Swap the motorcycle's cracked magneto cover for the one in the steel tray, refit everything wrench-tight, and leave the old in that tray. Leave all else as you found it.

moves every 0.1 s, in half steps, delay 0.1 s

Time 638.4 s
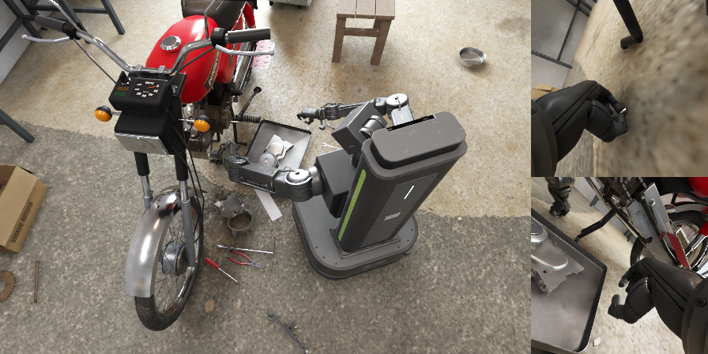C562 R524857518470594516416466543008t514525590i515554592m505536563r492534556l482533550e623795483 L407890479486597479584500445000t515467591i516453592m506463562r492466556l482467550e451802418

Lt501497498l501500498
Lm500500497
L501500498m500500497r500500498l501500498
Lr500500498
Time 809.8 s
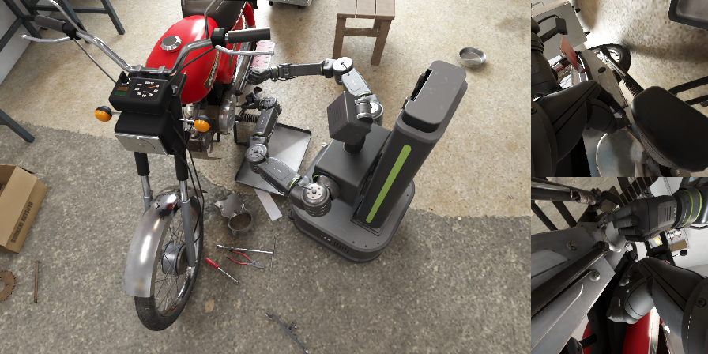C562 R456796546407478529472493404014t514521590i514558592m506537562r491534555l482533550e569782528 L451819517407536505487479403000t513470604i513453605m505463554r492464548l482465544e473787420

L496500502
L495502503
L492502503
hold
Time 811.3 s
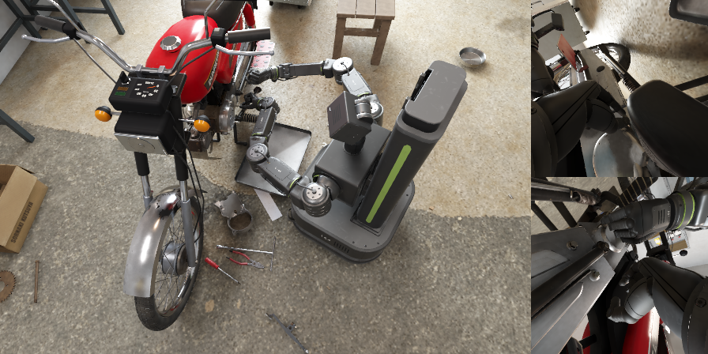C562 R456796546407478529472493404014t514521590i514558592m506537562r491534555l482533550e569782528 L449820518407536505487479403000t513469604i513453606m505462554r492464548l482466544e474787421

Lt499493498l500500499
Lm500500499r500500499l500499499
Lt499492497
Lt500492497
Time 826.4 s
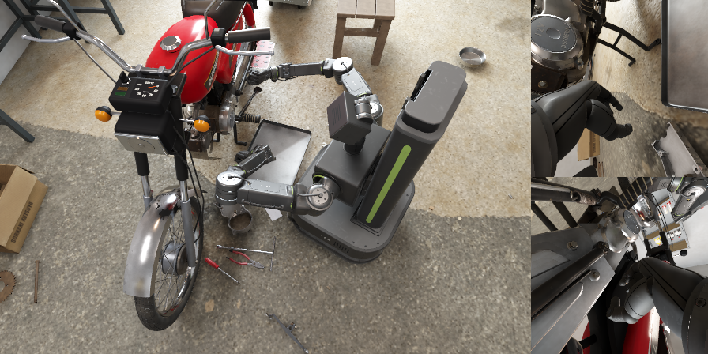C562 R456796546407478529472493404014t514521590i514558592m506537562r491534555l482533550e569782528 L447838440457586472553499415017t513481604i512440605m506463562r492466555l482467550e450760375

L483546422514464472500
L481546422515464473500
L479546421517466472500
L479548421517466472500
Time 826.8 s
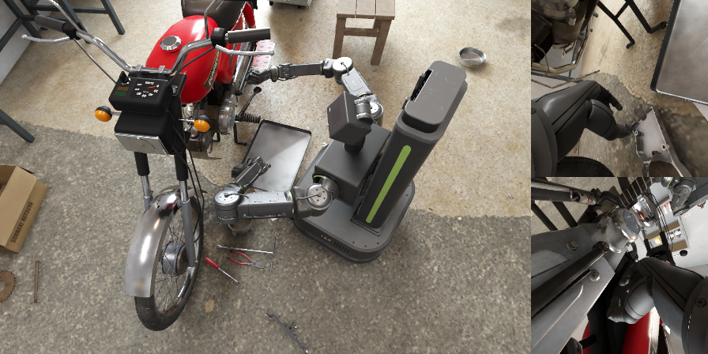C562 R456796546407478529472493404014t514521590i514558592m506537562r491534555l482533550e569782528 L445846427477594473569496428017t513481604i512440605m506463562r492466555l482467550e449766360

L479550418515466471500
L473558421514466475500
L465568424513470476500e525544423
L459576438510478482500
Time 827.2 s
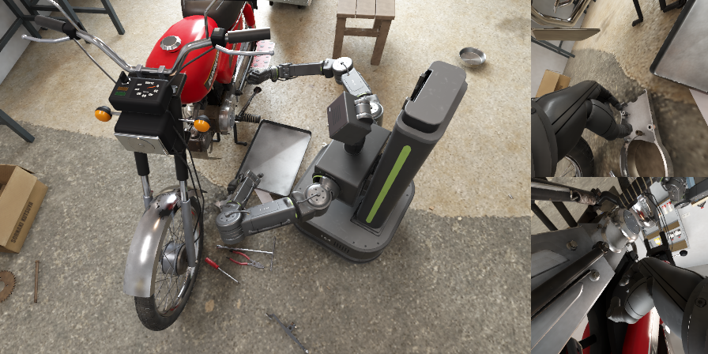C562 R456796546407478529472493404014t514521590i514558592m506537562r491534555l482533550e569782528 L442855414498598480581490443017t513481604i512440605m506463562r492466555l482467550e452772344

L453580451
L457572467503494497500
L463558478
L476538487
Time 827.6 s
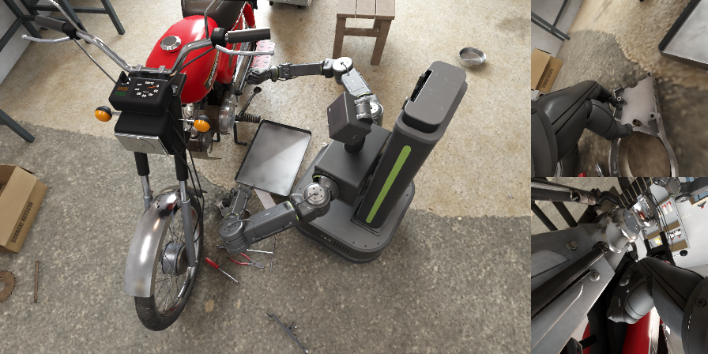C562 R456796546407478529472493404014t514521590i514558592m506537562r491534555l482533550e569782528 L435868406506598483585486449017t513481604i512440605m506463562r492466555l482467550e454779338

hold
L497506497
L500500500
hold
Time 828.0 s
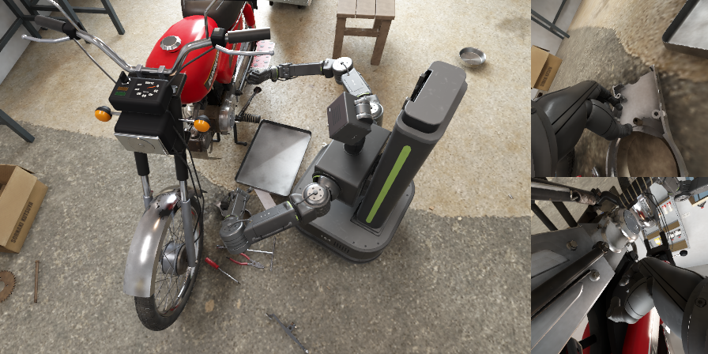C562 R456796546407478529472493404014t514521590i514558592m506537562r491534555l482533550e569782528 L433872404505598483585487449017t513481604i512440605m506463562r492466555l482467550e454781338

hold
L504506501t500499500i500502500
L508514499t500492499i501508499m500500499
L513522501t500499500i500501500m499500500
L514526499t501490498i502510498m500500499r500500499l500500499
L510528498498500499500t500503501i500497501m500500501r500500501l500501500
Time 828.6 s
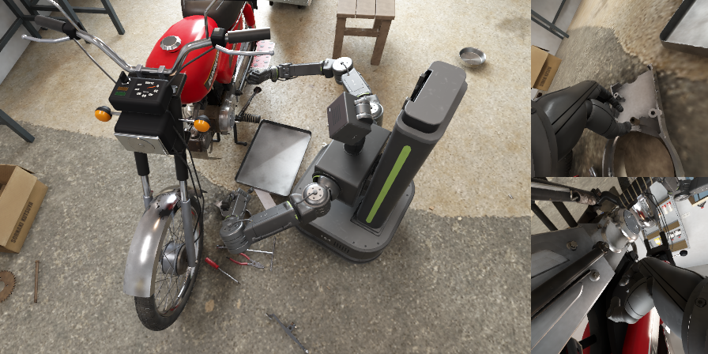C562 R456796546407478529472493404014t514521590i514558592m506537562r491534555l482533550e569782528 L433874404505598483585487449011t513477604i513444605m506463562r492466555l482467550e454782339

L505526497
L504522495r500500501e498508511
L503516497e498504509
Lt500501500
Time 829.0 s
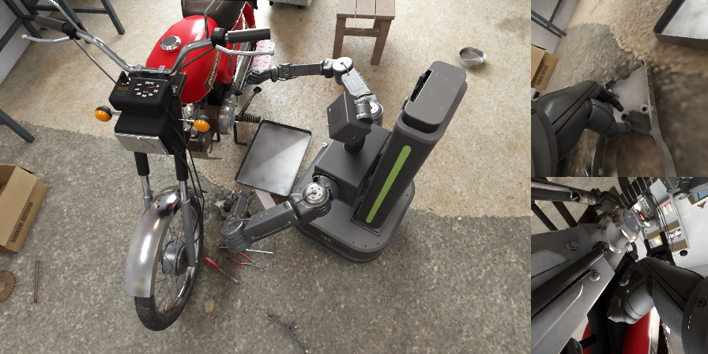C562 R456796546407478529472493404014t514521590i514558592m506537562r491534555l482533550e569782528 L435879404506598483585486449014t513479605i513442606m506463563r492466556l482468550e454785340

hold
hold
hold
Lt500494500i500506500
hold
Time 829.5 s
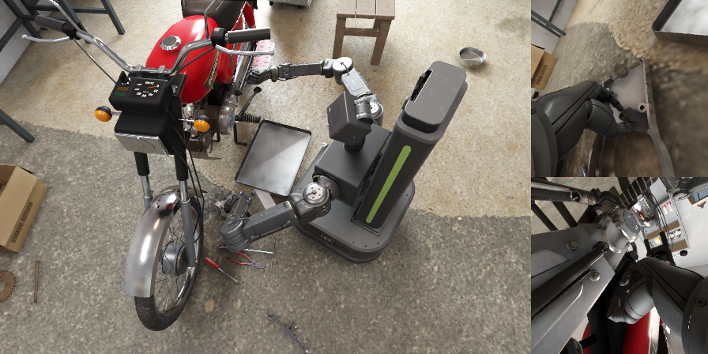C562 R456796546407478529472493404014t514521590i514558592m506537562r491534555l482533550e569782528 L435880404506598483585486449014t512480605i513442606m506463563r492466556l482468550e454785341

Li500506500
Lt500495500i500506500
Lt500495500i500506500
L500500500t500495500i501507500
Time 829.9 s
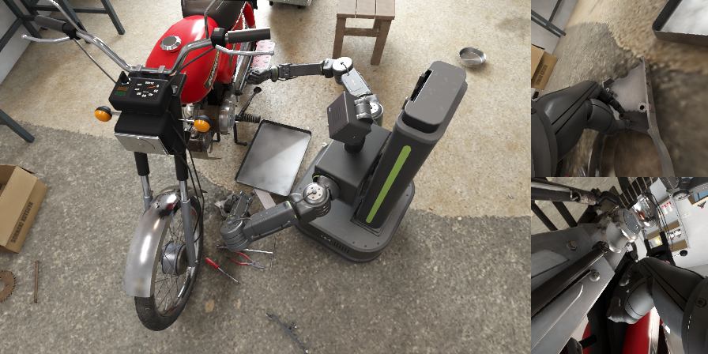C562 R456796546407478529472493404014t514521590i514558592m506537562r491534555l482533550e569782528 L435880404506598483585486449004t513473605i513449606m506463563r492466556l482468550e454785341

Lt500500499i501507500
Lt502480492i504520491m500500499r500500498l500499499
Lt505463478i508536475m500500497l500500498
Lt509453464i512542459r500500497l501500498
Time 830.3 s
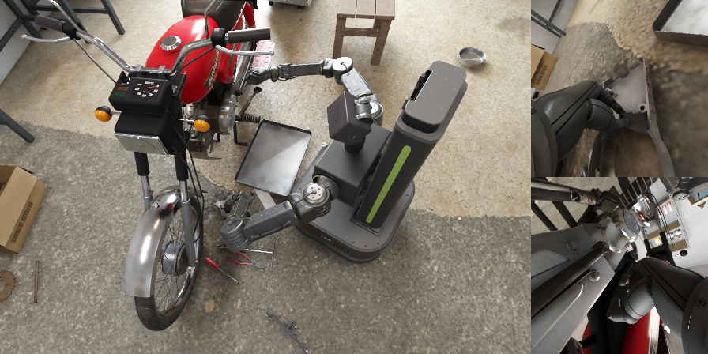C562 R456796546407478529472493404014t514521590i514558592m506537562r491534555l482533550e569782528 L435880404506598483585486449000t513471604i513454606m506463562r492466555l482467549e454785341

Li512541460m500500497l501500498
Li512542461m500500497r500500498l501499498
Lt508458467i512545460r500500498
Lt507461470i513548458m500500497r500500498l500500498
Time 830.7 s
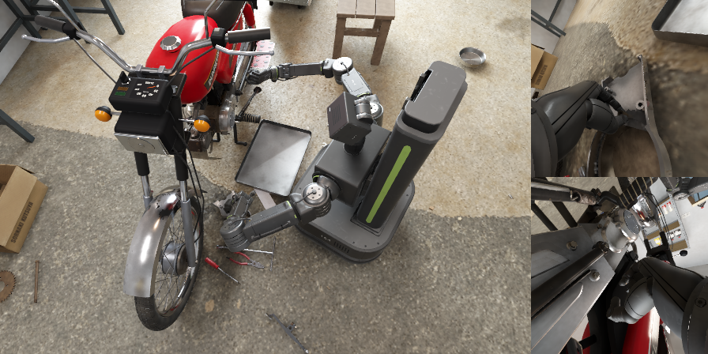C562 R456796546407478529472493404014t514521590i514558592m506537562r491534555l482533550e569782528 L435880404506598483585486449000t513465602i513449605m506463558r492466552l483467547e454785341

hold
Lt507463472i513549457m500500498r500500498l500500498
Lm500500498r500500498
hold
Lm500500498r500499498l500499499
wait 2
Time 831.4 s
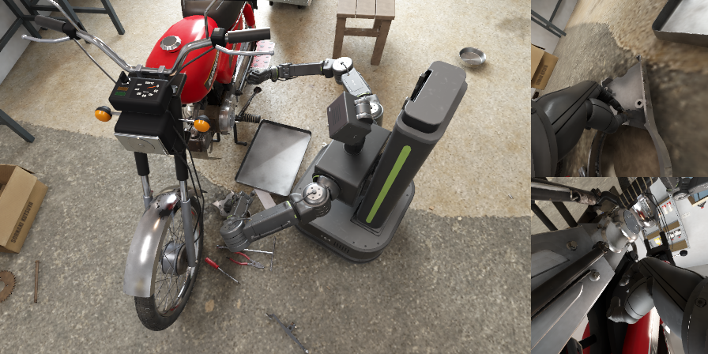C562 R456796546407478529472493404014t514521590i514558592m506537562r491534555l482533550e569782528 L435880404506598483585486449000t513464602i513448605m506463555r492466549l482466544e454785341

L500494500
L500488500
L500482500t507464473m500499499r500499499l500499499
L500474500i514551456
L500464500
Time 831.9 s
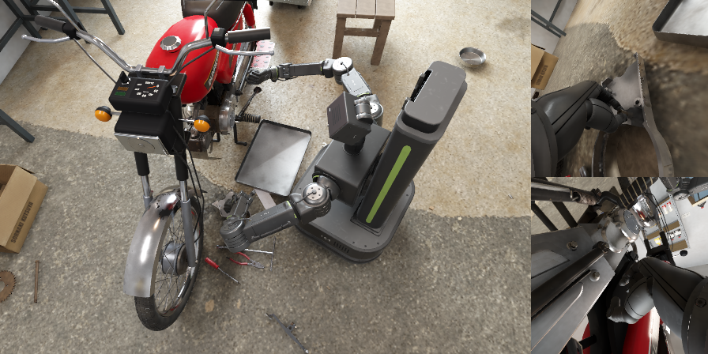C562 R456796546407478529472493404014t514521590i514558592m506537562r491534555l482533550e569782528 L435879404506598483585486449000t513463602i513447605m506463553r492465548l482465543e454784341

L500452500
L500442500t506466475i514552455r499499499
L499438502
L500446503
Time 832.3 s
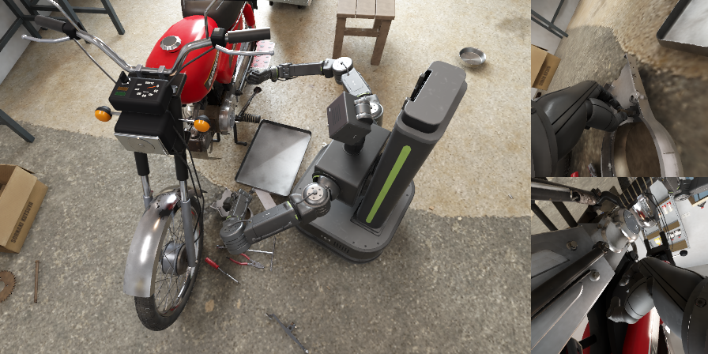C562 R456796546407478529472493404014t514521590i514558592m506537562r491534555l482533550e569782528 L435873404506598483585486449000t515461601i512445606m506462552r492464547l482465543e455781338

L500456500t503469476i514553454
L500472500e500482497
hold
Lt502470477
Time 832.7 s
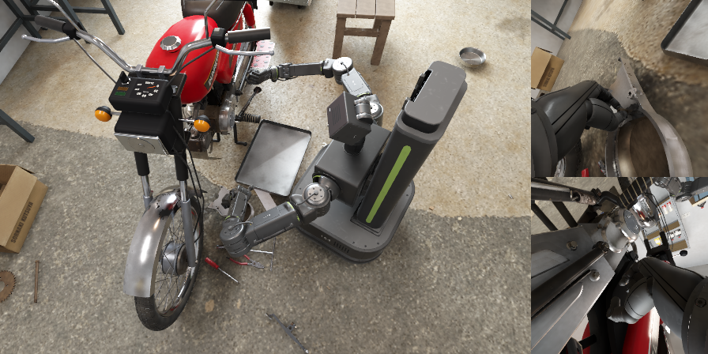C562 R456796546407478529472493404014t514521590i514558592m506537562r491534555l482533550e569782528 L435865404506598483585486449000t516460601i512444606m506462552r491464547l482465543e455778335

hold
hold
L512494516500508500500t501470478i514554453
L526492534500516500500
